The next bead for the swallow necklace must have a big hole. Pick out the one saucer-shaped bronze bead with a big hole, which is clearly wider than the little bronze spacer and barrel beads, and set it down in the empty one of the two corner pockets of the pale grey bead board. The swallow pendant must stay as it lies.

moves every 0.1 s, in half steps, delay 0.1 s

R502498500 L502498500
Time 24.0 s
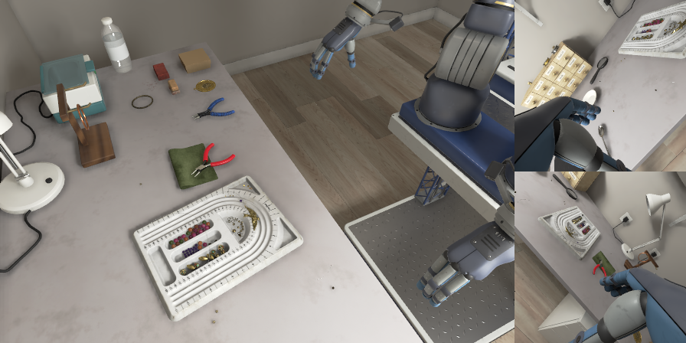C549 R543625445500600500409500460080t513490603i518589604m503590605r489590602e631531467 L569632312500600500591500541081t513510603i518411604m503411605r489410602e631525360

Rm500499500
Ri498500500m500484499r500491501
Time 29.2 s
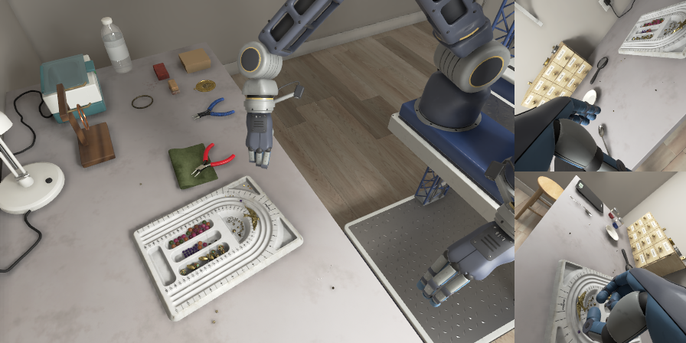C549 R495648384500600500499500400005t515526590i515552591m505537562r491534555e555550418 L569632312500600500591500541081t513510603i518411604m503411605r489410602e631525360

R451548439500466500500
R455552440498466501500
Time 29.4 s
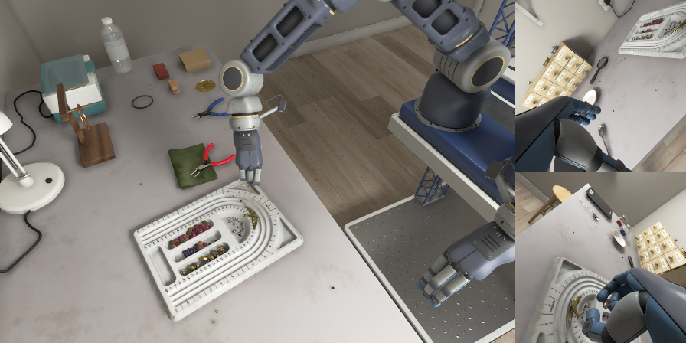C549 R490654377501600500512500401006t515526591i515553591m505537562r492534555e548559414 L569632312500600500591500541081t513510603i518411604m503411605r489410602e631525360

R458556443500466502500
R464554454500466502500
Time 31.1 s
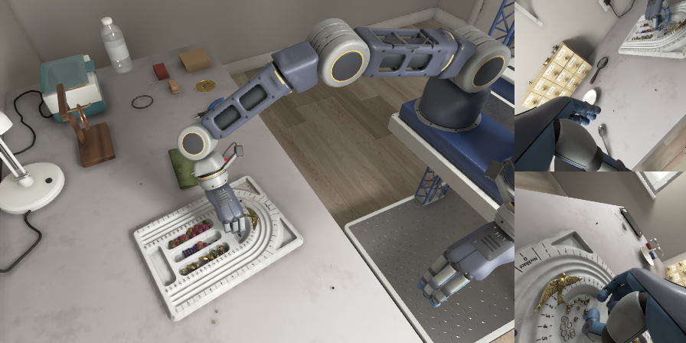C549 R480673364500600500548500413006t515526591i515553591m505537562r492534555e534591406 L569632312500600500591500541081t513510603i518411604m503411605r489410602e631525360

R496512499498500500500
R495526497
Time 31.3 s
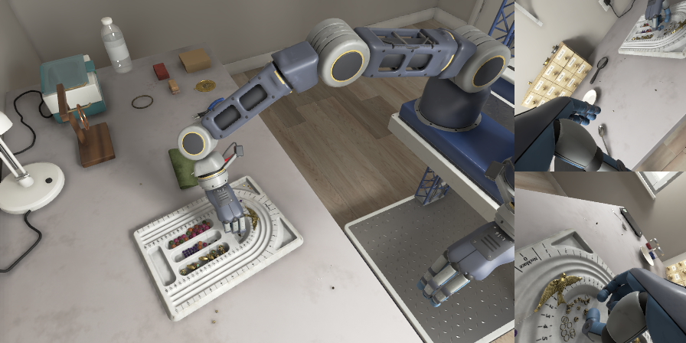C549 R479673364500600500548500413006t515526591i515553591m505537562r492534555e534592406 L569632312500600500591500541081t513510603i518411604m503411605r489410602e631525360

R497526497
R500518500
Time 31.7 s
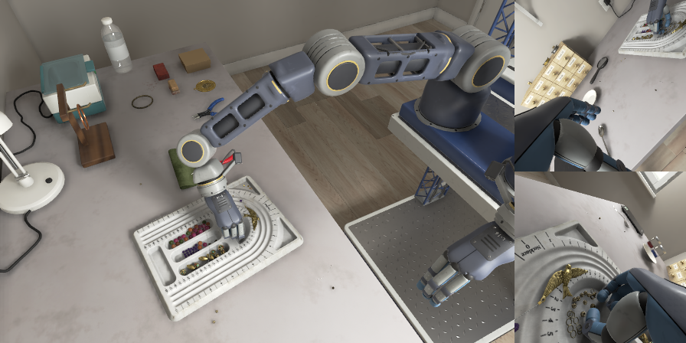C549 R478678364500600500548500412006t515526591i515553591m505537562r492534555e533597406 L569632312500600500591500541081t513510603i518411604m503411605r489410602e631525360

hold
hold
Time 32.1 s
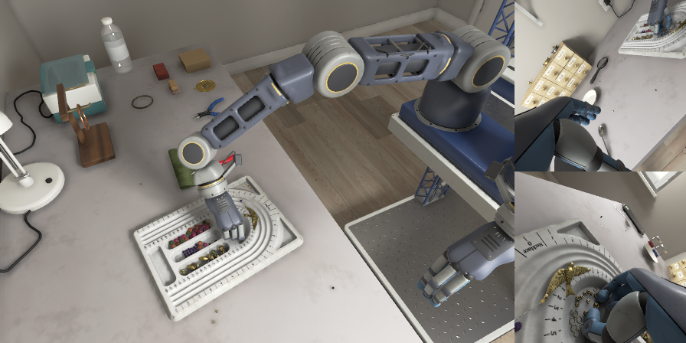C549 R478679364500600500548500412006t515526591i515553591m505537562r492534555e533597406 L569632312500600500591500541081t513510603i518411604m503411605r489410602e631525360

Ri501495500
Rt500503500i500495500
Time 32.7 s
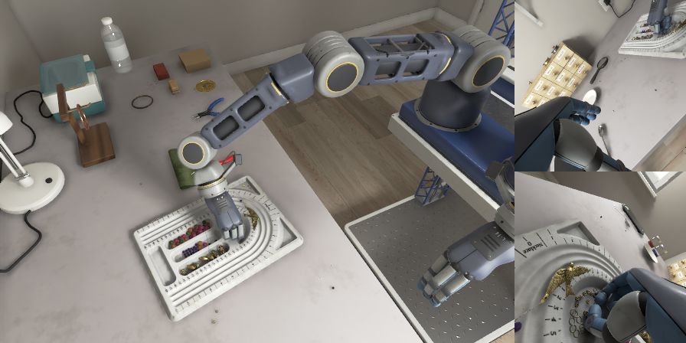C549 R478679364500600500548500413000t515530591i515546592m505537562r492534555e533597406 L569632312500600500591500541081t513510603i518411604m503411605r489410602e631525360

Rt501506497i501495497m500500497
Rr500500497
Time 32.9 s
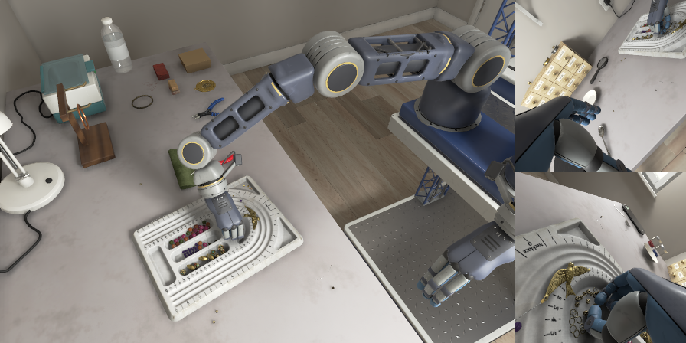C549 R478679364500600500548500413000t515530590i516546591m505537561r492534554e533597406 L569632312500600500591500541081t513510603i518411604m503411605r489410602e631525360

Rt500506497m500500497
R502494500i501494497m500500497r500500498
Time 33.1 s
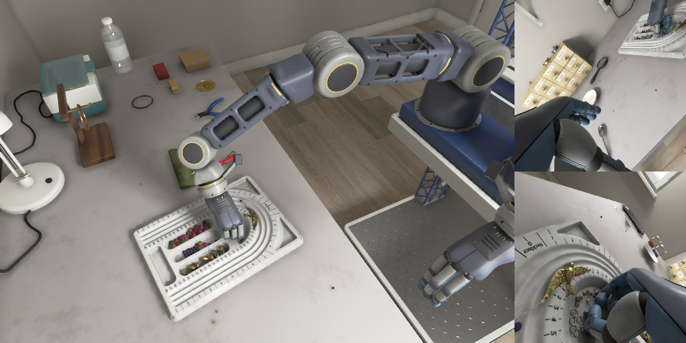C549 R478679364500600500548500413000t515530590i516546591m505537560r492534553e533597406 L569632312500600500591500541081t513510603i518411604m503411605r489410602e631525360

R502488500r500500498
R502482500m500500497r500500498
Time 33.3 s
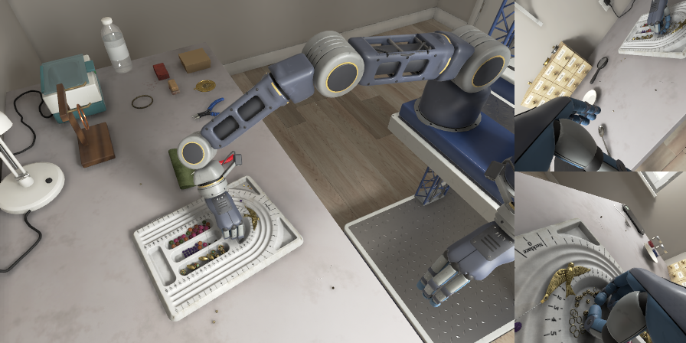C549 R478678364500600500548500412000t515530590i516546591m506537558r492534552e533596406 L569632312500600500591500541081t513510603i518411604m503411605r489410602e631525360

R502480500
R500478502m500500498r500500498
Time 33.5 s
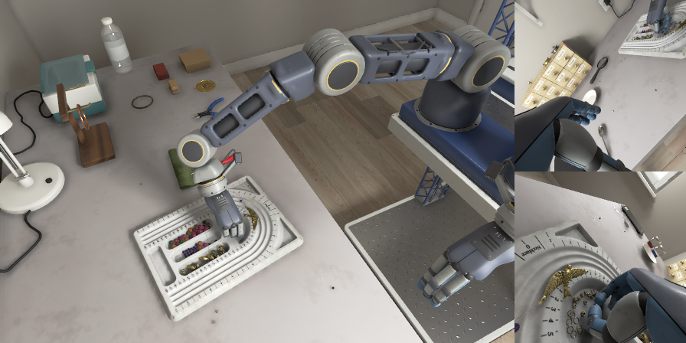C549 R479677364500600500548500413000t515530590i516546591m506537556r492534551e533595406 L569632312500600500591500541081t513510603i518411604m503411605r489410602e631525360

R500478502m500500498r500501498
R502484500
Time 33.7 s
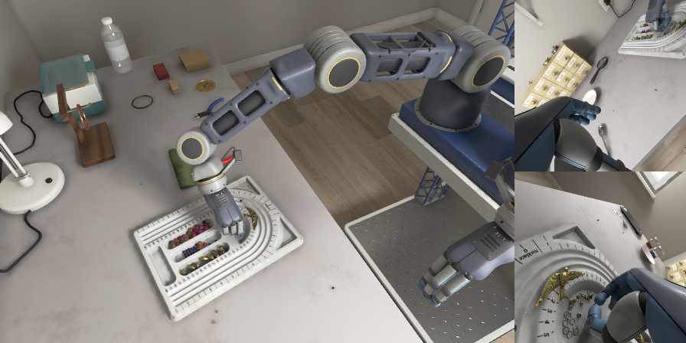C549 R478674364500600499548500413000t515530590i516546591m506537555r492534550e533593407 L569632312500600500591500541081t513510603i518411604m503411605r489410602e631525360

hold
R502498500m500501499r500501499
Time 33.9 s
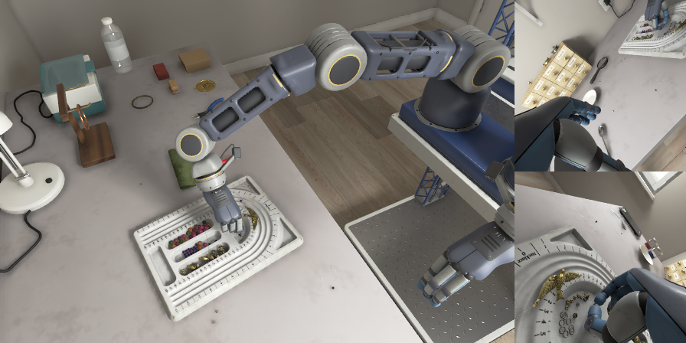C549 R478673364500600500548500413000t515530590i516546591m506537554r492535548e533593406 L569632312500600500591500541081t513510603i518411604m503411605r489410602e631525360

hold
R502498500
R510494500500504500500
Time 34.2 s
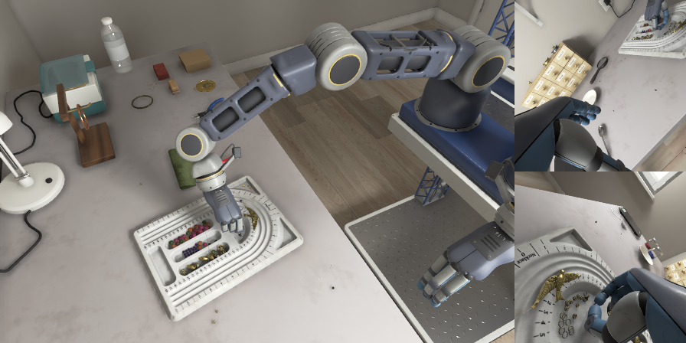C549 R478673364500600500548500413000t515530590i516546591m506538553r492536548e533593406 L569632312500600500591500541081t513510603i518411604m503411605r489410602e631525360

R523490497498506500500e512466495
R543488494496508499500e520444495
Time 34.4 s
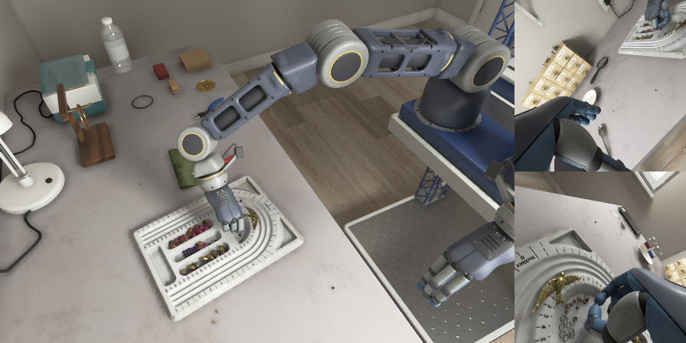C549 R481672363500600499546499411000t515530590i516546591m506538553r492536548e535589406 L569632312500600500591500541081t513510603i518411604m503411605r489410602e631525360

R561488494496510499500
R569488494498510500500
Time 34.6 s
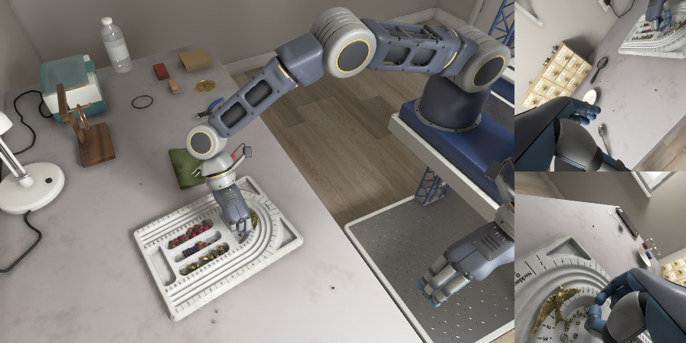C549 R487671362501600497543497410000t515530590i516546591m506538553r492536548e537581406 L569632312500600500591500541081t513510603i518411604m503411605r489410602e631525360

R572492493499510498500
R572496493497510497500
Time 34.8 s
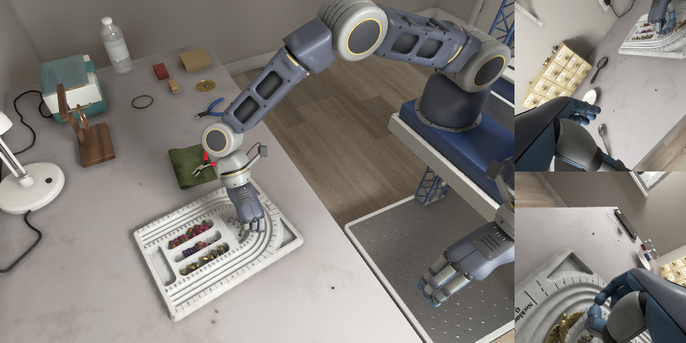C549 R495671362501600497539497408000t515530590i516546591m506538553r492536548e541574406 L569632312500600500591500541081t513510603i518411604m503411605r489410602e631525360

R570502492496508499500
R559512494498508500500
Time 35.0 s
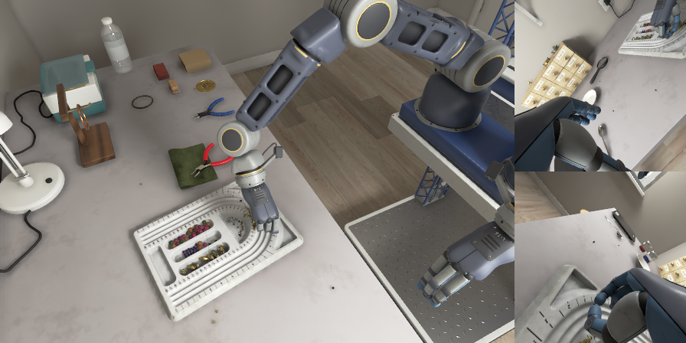C549 R502671360501600495536495407000t515530590i516546591m506538553r492536548e543569407 L569632312500600500591500541081t513510603i518411604m503411605r489410602e631525360

R544518496499506498500
R525520498
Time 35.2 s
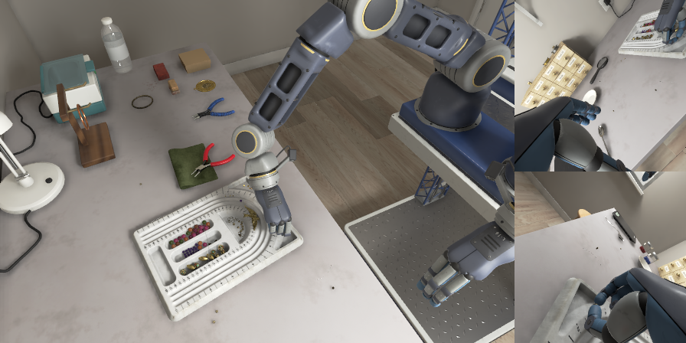C549 R507673360502600495534494406000t515530590i516546591m506538553r492536548e544567408 L569632312500600500591500541081t513510603i518411604m503411605r489410602e631525360

R508518500
R502514500e496512493
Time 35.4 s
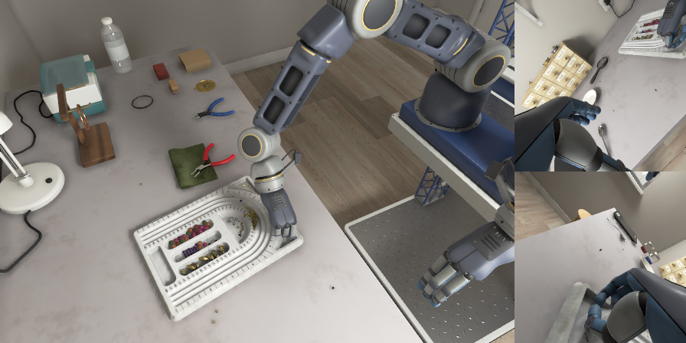C549 R509676360502600495534494406000t515530590i516546591m506538553r492536548e543569408 L569632312500600500591500541081t513510603i518411604m503411605r489410602e631525360

R500510500e498508493
R502508500e497508497
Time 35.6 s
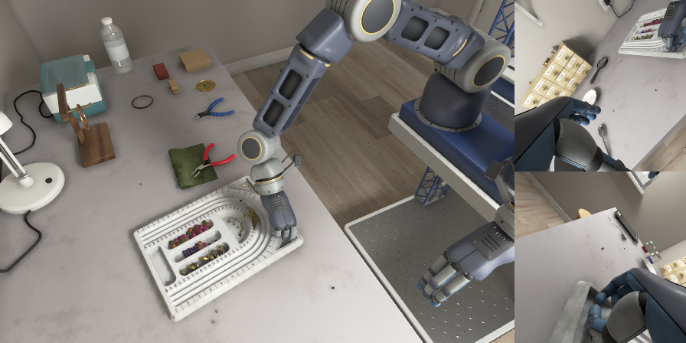C549 R508677360502600495534494406000t515530590i516546591m506538553r492536548e543569407 L569632312500600500591500541081t513510603i518411604m503411605r489410602e631525360

R501504502e498504500
hold
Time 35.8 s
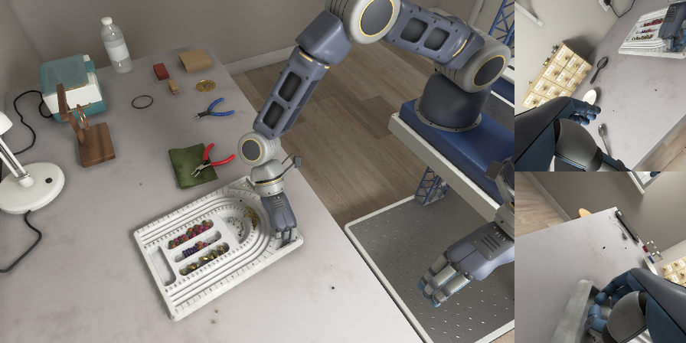C549 R508678360502600495534494406000t515530590i516546591m506538553r492536548e543570407 L569632312500600500591500541081t513510603i518411604m503411605r489410602e631525360

R502500500
hold
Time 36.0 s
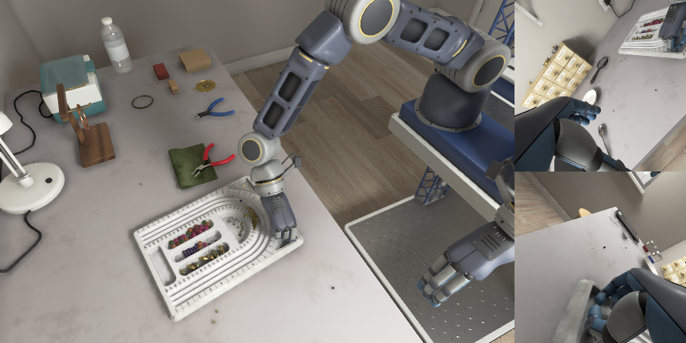C549 R508678360502600495534494406000t515530590i516546591m506538553r492536548e543570407 L569632312500600500591500541081t513510603i518411604m503411605r489410602e631525360

hold
Rt500505498i501496498r500501499
Rt500502499i500498499r500500499
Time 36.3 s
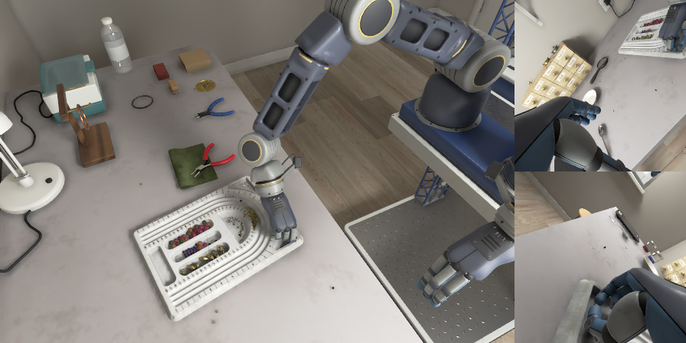C549 R509678360502600495534494406000t515530590i516546591m506538553r492536548e542570407 L569632312500600500591500541081t513510603i518411604m503411605r489410602e631525360

Rt500499500i500501500r500499500
Rt500498500i500502500r500499501
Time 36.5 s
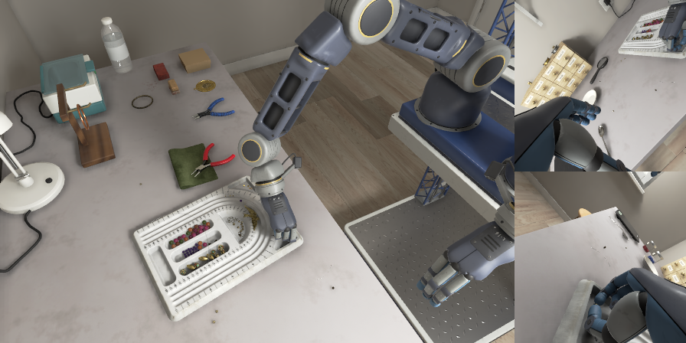C549 R508678360502600495534494406000t515530590i516546591m506538553r492536547e542570407 L569632312500600500591500541081t513510603i518411604m503411605r489410602e631525360

Rr500500501
Rt500499500i500503500m500499503r500500503
